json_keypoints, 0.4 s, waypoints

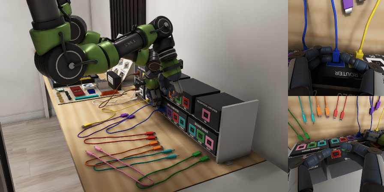R 512 -119 971, 21 24 -95, -5 97 23, 19, tips 0 -18 129, 12 18 131, -12 18 131. L 562 121 831, 7 -8 -99, 7 99 -7, 17, tips 0 17 127, 12 -17 130, -12 -16 131. Base. Camera 58 -876 1305, 39 85 -36, 91 -42 0
{"right": {"points": [487.3, -147.8, 1085.0, 513.0, -138.0, 966.5, 510.9, -99.9, 975.7], "thumb": [0.0, -18.5, 128.9], "index": [11.5, 17.8, 131.1], "middle": [-11.5, 18.0, 130.6]}, "left": {"points": [553.8, 130.1, 950.7, 563.6, 138.8, 830.0, 560.9, 102.4, 832.7], "thumb": [0.0, 17.4, 126.9], "index": [11.5, -16.8, 130.4], "middle": [-11.5, -15.8, 131.1]}, "base": [0.0, 0.0, 0.000]}

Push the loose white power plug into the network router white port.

{"right": {"points": [488.0, -148.6, 1084.0, 514.3, -137.9, 965.8, 512.1, -99.9, 975.2], "thumb": [0.0, -18.7, 129.0], "index": [11.5, 17.9, 131.0], "middle": [-11.5, 18.5, 131.0]}, "left": {"points": [554.7, 127.5, 948.2, 561.5, 142.4, 827.5, 561.1, 101.0, 829.5], "thumb": [0.0, 19.8, 129.0], "index": [11.5, -18.9, 130.4], "middle": [-11.5, -18.4, 130.6]}, "base": [-0.3, 0.4, 0.000]}
